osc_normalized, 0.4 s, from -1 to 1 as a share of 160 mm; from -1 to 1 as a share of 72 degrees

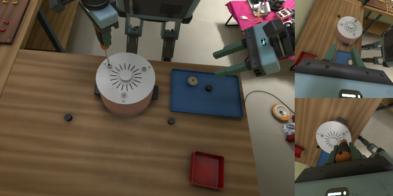R 348 -152 288, 0 0 -100, -76 -64 0, 33. L 425 165 323, 1 -71 -71, -100 -1 -1, 46. Base. Camera 718 -31 730, -40 4 -92, -7 100 7

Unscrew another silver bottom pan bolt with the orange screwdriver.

[-0.001, 0.001, -0.047, -0.001, -0.001, 0.282, 0.99, 0.000, 0.000, 0.000, 0.000, 0.000, 0.000, 0.16, 0.000, 0.000, 0.000]
